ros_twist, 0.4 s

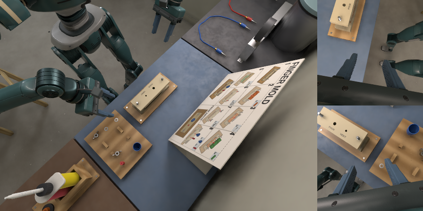R 406 -231 127, 35 29 -89, 63 -78 -1, 64. L 376 120 149, -5 -50 -87, -100 10 0, 56. Base. Camera 674 -281 672, -22 26 -94, 80 59 -2

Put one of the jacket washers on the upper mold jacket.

right_twist: {linear: {x: 0.025, y: -0.034, z: -0.054}, angular: {x: 0.00, y: 0.00, z: -0.48}}
right_gripper: {position: 0.026}
left_twist: {linear: {x: 0.000, y: 0.000, z: 0.000}, angular: {x: 0.00, y: 0.00, z: 0.00}}
left_gripper: {position: 0.056}
cmd_vel: {linear: {x: 0.000, y: 0.000}, angular: {z: 0.000}}
